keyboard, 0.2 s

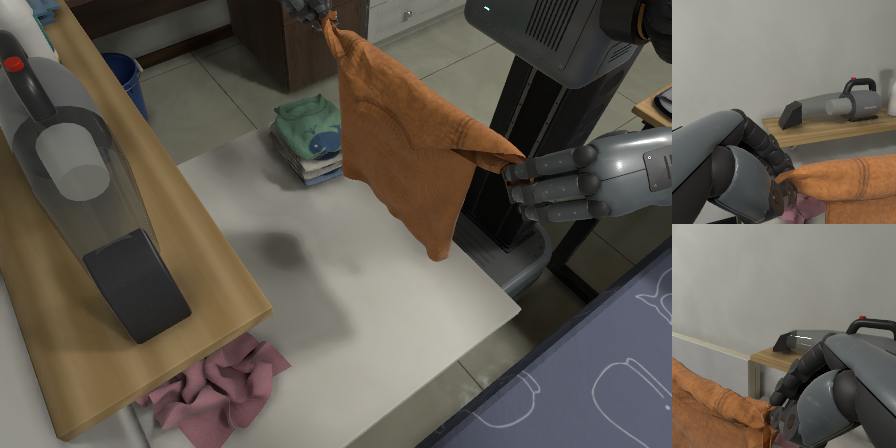R -19 352 608, 32 72 -61, -60 -35 -72, 0, tips 17 42 122, 24 57 124, 6 56 124, -13 51 120. L 193 362 312, -58 72 39, 77 32 55, 0, tips 17 -43 121, 24 -58 124, 6 -56 124, -13 -52 121. Base. Camera 1496, 0 82 57, 100 0 0

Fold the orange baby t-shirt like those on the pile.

R> a1 w1 e1 L> r3
